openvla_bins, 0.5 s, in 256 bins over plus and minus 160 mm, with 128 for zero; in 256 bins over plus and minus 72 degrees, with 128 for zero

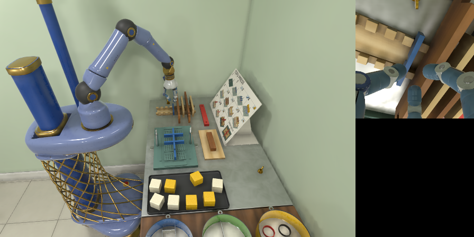R -32 -129 1371, 11 79 60, 99 -6 -9, 24, tips 0 -20 147, 17 10 147, -17 10 147. Base. Camera 817, -2 -80 -60

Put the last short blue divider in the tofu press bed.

128 136 152 126 123 123 43 128 128 128 128 128 128 128 128 128 128 128 128
